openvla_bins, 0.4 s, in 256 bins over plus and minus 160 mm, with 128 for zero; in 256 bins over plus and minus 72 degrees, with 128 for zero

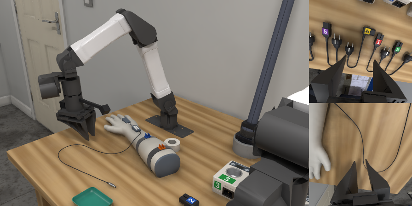R -211 105 1012, 5 91 41, -42 39 -82, 28. L 214 247 511, 6 90 42, 70 26 -66, 75. Camera 543, -1 -92 -40

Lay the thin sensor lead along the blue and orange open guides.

123 135 130 128 141 137 94 128 128 128 128 128 128 255
